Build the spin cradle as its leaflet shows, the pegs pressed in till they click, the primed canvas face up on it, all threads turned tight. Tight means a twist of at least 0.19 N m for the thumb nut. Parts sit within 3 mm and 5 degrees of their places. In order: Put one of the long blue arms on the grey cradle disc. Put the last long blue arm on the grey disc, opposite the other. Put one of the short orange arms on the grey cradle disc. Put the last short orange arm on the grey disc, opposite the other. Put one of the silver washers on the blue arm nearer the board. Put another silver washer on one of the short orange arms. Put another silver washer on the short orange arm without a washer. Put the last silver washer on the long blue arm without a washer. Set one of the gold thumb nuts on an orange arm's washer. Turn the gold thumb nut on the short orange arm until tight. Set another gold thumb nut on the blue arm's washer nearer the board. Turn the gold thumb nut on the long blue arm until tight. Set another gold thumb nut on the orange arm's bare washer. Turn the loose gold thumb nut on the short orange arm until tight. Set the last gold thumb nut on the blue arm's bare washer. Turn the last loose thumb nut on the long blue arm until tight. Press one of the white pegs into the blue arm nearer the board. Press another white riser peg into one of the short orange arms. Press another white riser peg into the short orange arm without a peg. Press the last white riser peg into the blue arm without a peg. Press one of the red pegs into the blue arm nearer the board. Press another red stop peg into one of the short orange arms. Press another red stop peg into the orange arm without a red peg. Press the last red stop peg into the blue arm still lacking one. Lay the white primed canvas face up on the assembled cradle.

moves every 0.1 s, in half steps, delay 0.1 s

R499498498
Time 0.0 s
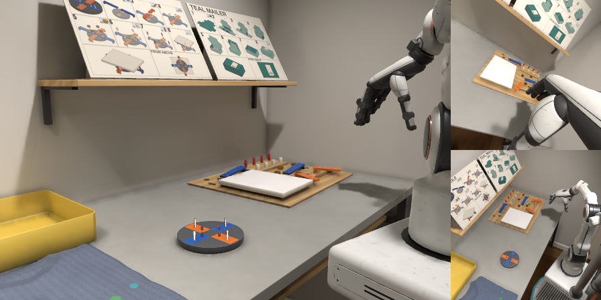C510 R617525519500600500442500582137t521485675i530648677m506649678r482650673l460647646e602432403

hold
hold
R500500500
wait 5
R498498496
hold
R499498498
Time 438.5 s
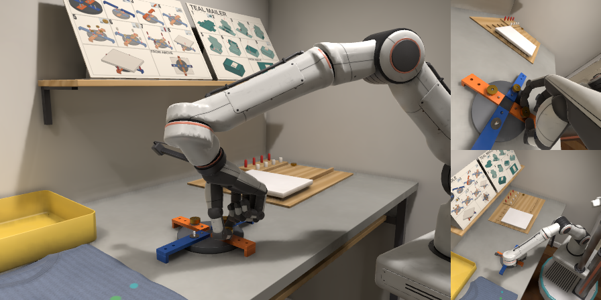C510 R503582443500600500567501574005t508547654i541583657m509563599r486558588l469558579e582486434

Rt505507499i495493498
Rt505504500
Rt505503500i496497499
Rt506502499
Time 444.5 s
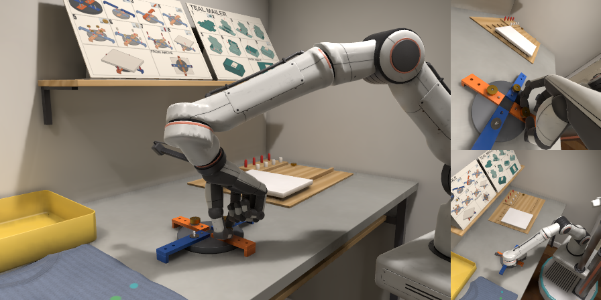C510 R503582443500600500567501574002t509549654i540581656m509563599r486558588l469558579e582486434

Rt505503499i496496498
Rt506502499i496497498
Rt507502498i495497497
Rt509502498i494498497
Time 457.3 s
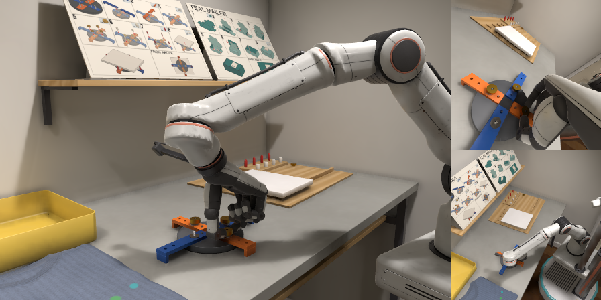C510 R503582443500600500567500575013t526542655i525588657m509563599r486558588l469558579e582486434

R501500502t493498500i506502500
Rt486502500i512498500
Rt484506500i514495500
Rt489507500i510494500
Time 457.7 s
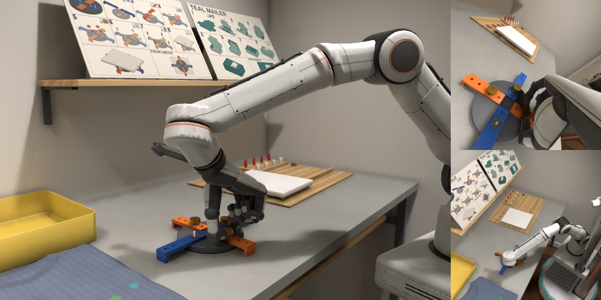C510 R503582443500600500567501574012t512542655i537588657m509563599r486558588l469558579e581486434

Rt497507499i503493499
Rt503507499i497493499
Rt506508498i495492498
Rt505504499i496495498
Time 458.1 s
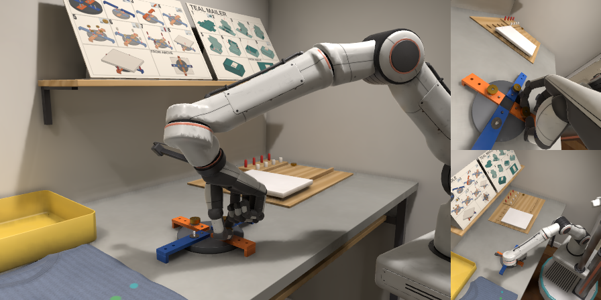C510 R503582443500600500567501574001t510550654i539581656m509563599r486558588l469558579e581486434

Rt505503499i496497498
Rt506502499
Rt508501499i495498498
Rt509501499i494498498
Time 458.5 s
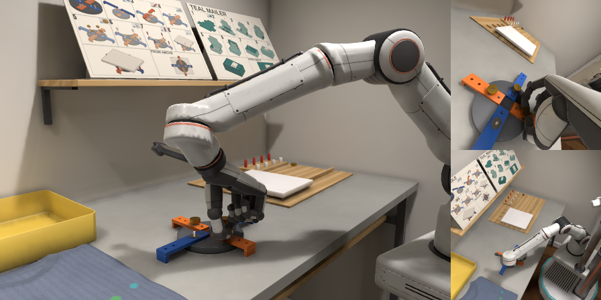C510 R503582443500600500567501574003t512549655i536581657m509563599r486558588l469558579e581486434

Rt509502498i493498498
Rt510503498i494497498
Rt509504498i495496498
Rt508505498
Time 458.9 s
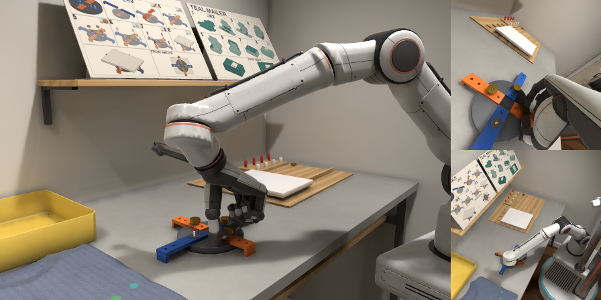C510 R503582443500600500567501574009t520544655i528585657m509563599r486558588l469558579e581486434

Rt504499500i498502500
Rt503496500i499505500
Rt502495500i500505500
Rt497497500i504503500
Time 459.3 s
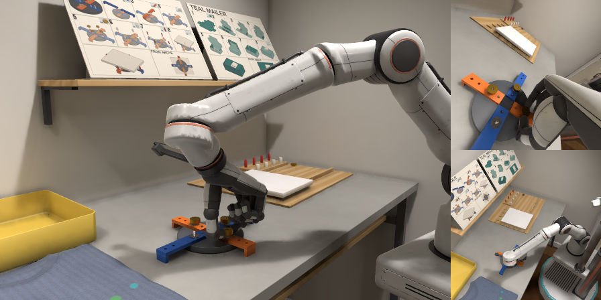C510 R503582443499600500567501575014t525541655i525588657m509563599r486558588l469558579e582486434

Rt489501500i510500500
Rt485505500i514496500
Rt486507500i512494500
Rt494507499i505493499
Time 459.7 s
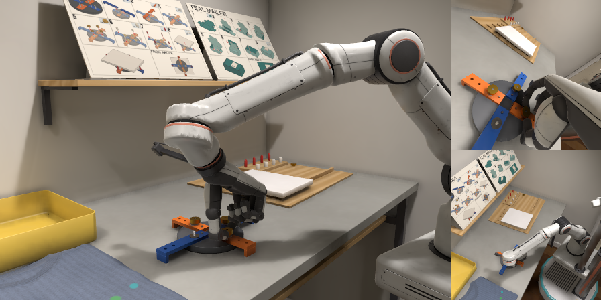C510 R503582443500600500567501574012t512543655i538588657m509563599r486558588l469558579e581486434

Rt501507499i499493499
Rt505508499i495492498
Rt506505499
hold
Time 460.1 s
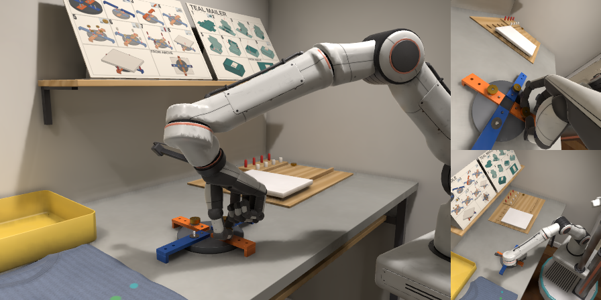C510 R503582443500600500567501574001t510550655i539580657m509563599r486558588l469558579e581486434

Ri497496498
Rt504503499
Rt505503499i497497498
Ri496497498
Rt505503499
Rt505503499
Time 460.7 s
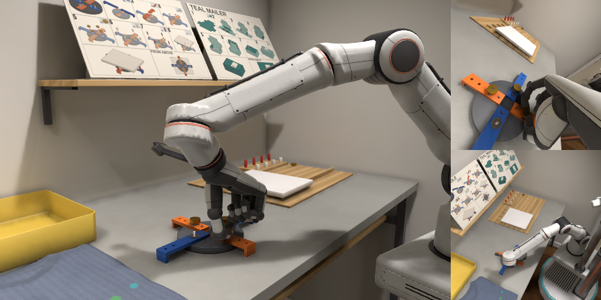C510 R503582443500600500567501574002t511549655i537581657m509563599r486558588l469558579e581486434

Rt506503499
Rt502498500i500501500
Rt500496500i502503500
Rt498495500i502505500
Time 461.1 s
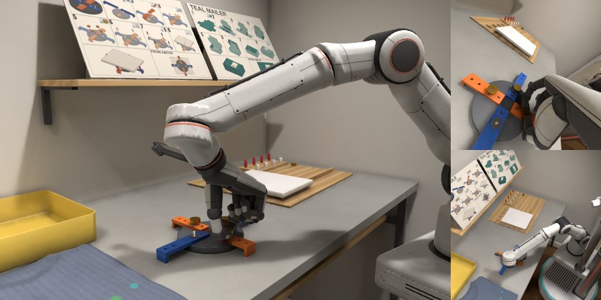C510 R503582443500600500567501575004t513548655i535583657m509563599r486558588l469558579e581486434

Ri502503500
Rt497500500i503501500
Rt496502500i503498500
Rt496503500i504497500
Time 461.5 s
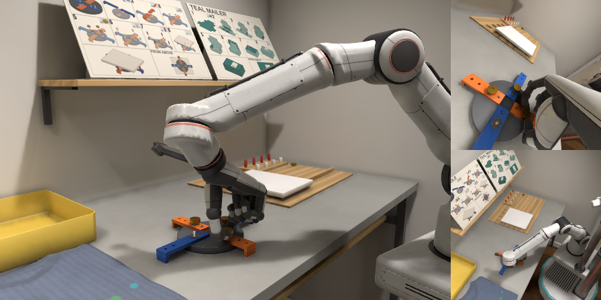C510 R503582443500600500567501574010t510544655i539586657m509563599r486558588l469558579e581486434

Rt498503499i501497499
Rt502505499i499496498
Rt505507499i496494498
Rt506507499i495493498
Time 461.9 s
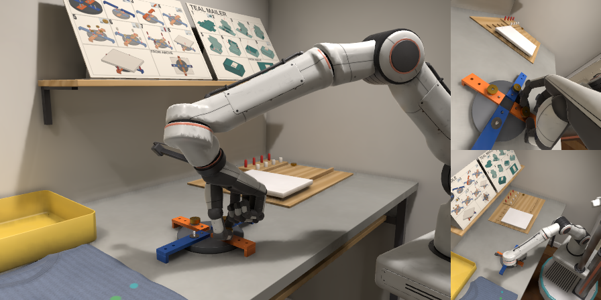C510 R503582443500600500567501574005t508547654i541583656m509563599r486558588l469558579e581486434

Rt505504500i496495499
hold
hold
hold
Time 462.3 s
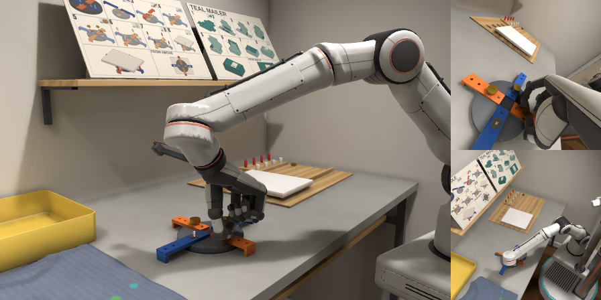C510 R503582443500600500567501574002t510550655i538581657m509563599r486558588l469558579e581486434

Ri497496498
Rt504503498
Rt505503498
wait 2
Rt502503499i499497498
Rt499499500i501501499
Rt497496500i503504500
Rt499495500i502504500
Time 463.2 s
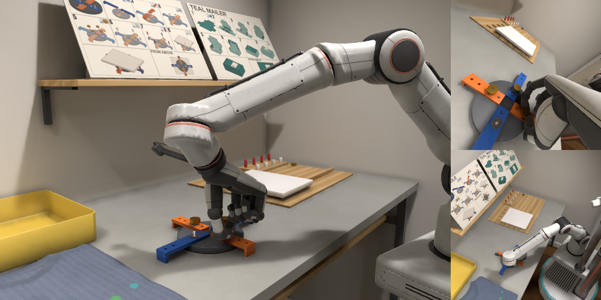C510 R503582443500600500567501574003t510548654i538582656m509563599r486558588l469558579e581486434

Rt503494500i497505500
Rt509494500i491505500
Rt512495500i488505500
Rt499500500i501500500
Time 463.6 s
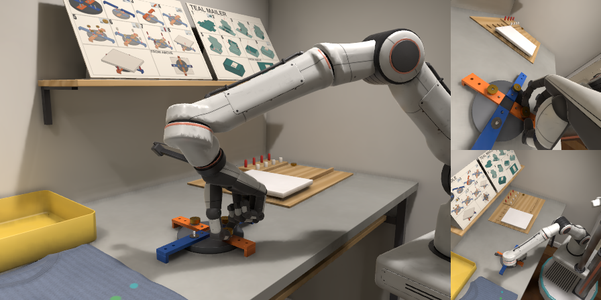C510 R503582443500600500567501574014t516541654i533589657m509563599r486558588l469558579e581486434

Rt501501500i499501500m500499503r500500502l500500501
Rt506501500i495503500m499499506r500498504l501498504
Rm499499506r500498504
Rr499500503l500498504
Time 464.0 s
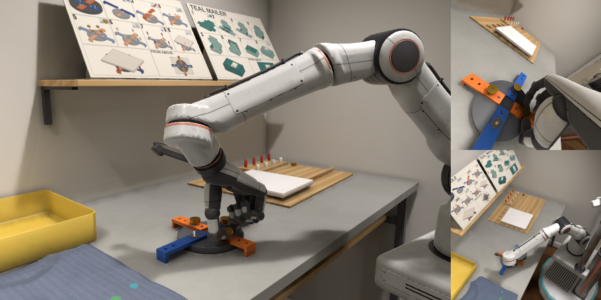C510 R503582443500600500567501574015t522541655i527592657m509562603r486557591l470557582e581486434

Ri498500500r499501502
R503498501500494500500l500500501
R503498501500480500500
R503498501500470500500
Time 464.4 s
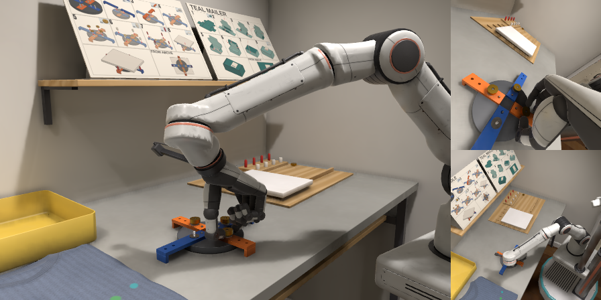C510 R503582443500600500564500577016t524541655i524593657m508562605r486557594l469556585e583485434

R503498501500466500500
R503498501500466500500
R503498501501466502500
R503498501501466502500
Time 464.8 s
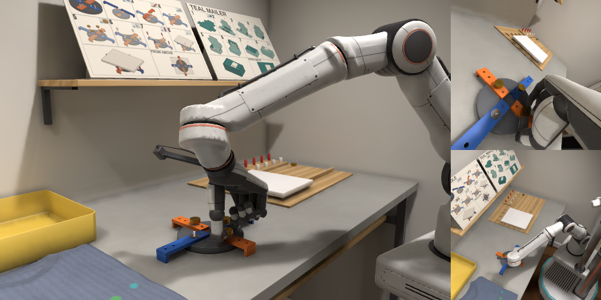C510 R503582443500600499542500591016t524541655i524593657m508562605r486557594l469556584e589480434

R503498501500466500500
R503498501502472499500
R503498501501486502500
hold
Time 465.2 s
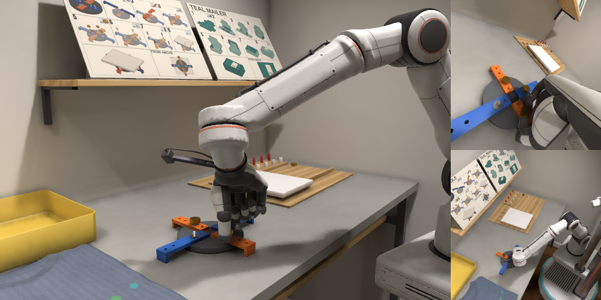C510 R503582443501600500521500598016t524541655i524593657m508562605r486557594l469556584e593477434

R501498502500500500500
Rt500504500i500495500
Rt500505500
Ri501494500
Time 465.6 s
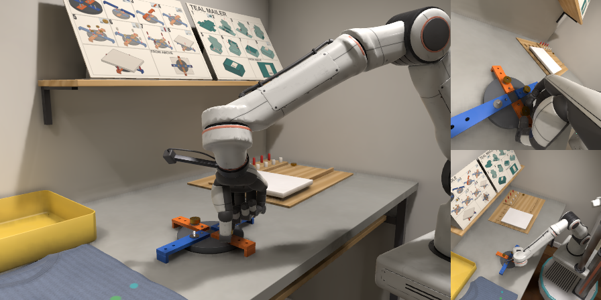C510 R503582443500600500520500598014t524542654i524592657m508562605r486557594l469556584e593477434

Rt500498500i501494500
Ri501494500
Rt500501499i500497498
Rt501512495i502489493m500500497r500500497l501500498
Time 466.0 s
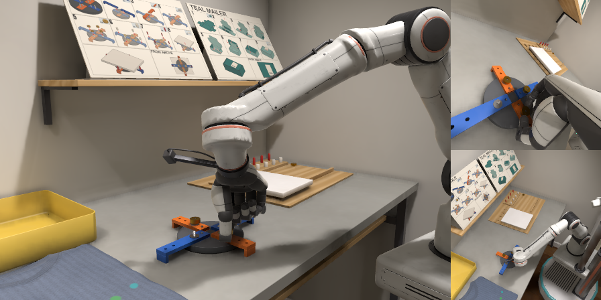C510 R503582443500600500520500598011t524542655i525585658m508562605r486557594l469556584e593477434

Rt503522491i504481489m500500495r500500496l501501496
Rt503525488i505477486r500500496
Rt503524489m500500495r500500496l501501496
Rt503525489i504476487m501500496r500501496l501501497
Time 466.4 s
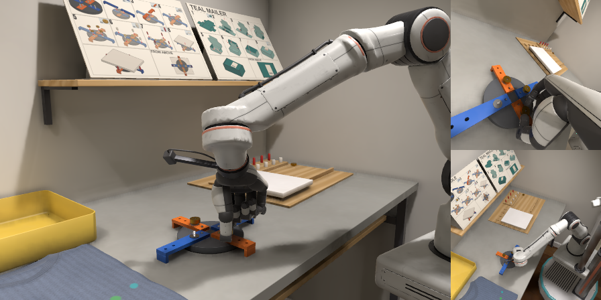C510 R503582443500600500520500598006t525546653i526584656m509562601r486557590l470557581e593477434

Rm500500496r500501496l501501497
Rm500500496r500501496l500501497
Rm500500496r500501496l500501497
Rm500500496r500501496l500501497
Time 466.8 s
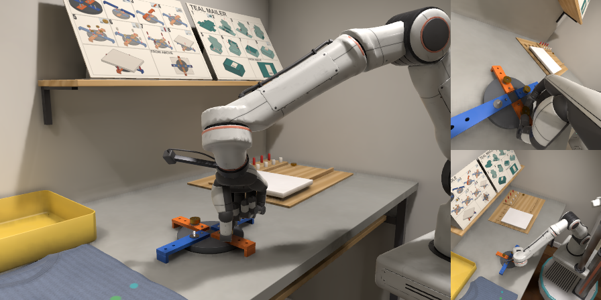C510 R503582443500600500520500598006t524546654i525584656m509562595r486558585l470558577e593477434

R502498499500508500500m500501496r500501497l500501497
R502500499500518500500
R502502499500524500500m500502498r499502498
R502502499500524500500
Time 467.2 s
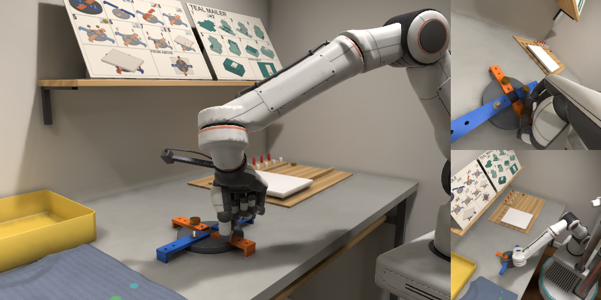C510 R503582443500600500529500596007t523546654i525584656m509563590r486559581l469559573e590479433

R502502499500524500500
R502502499500526500500
R502502499500524500500
R502502499500524500500
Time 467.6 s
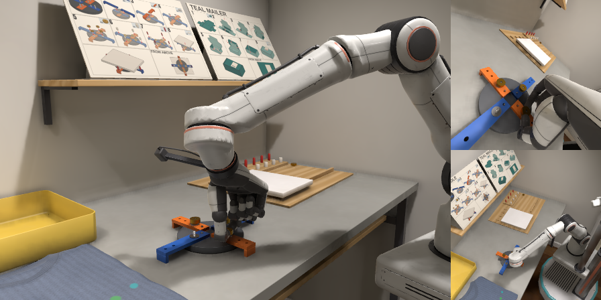C510 R503582443500600500544500590007t522546654i525584656m509564589r485560580l469560573e587482433

R502502499500524500500
R502502499500524500500
R502502499498524501500
R502502499497524499500
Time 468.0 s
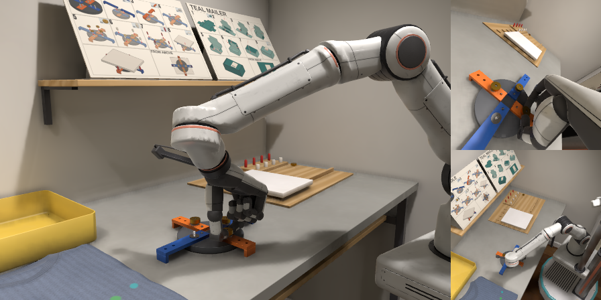C510 R503582443500600501560499580007t522546654i525584656m509564589r485560580l469559573e583485433

R502502499499524498500
R502502499500524500500
R502502499500524500500
R502502499500526500500t507525488r500501499
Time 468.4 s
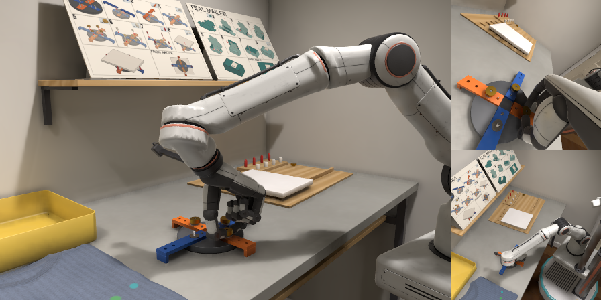C510 R503583442500600500573500568007t521546654i525584656m509564589r485560580l469559573e579488435

R502502499500526500500
R502502499500524500500
R502502499500524500500
R502502499498524501500
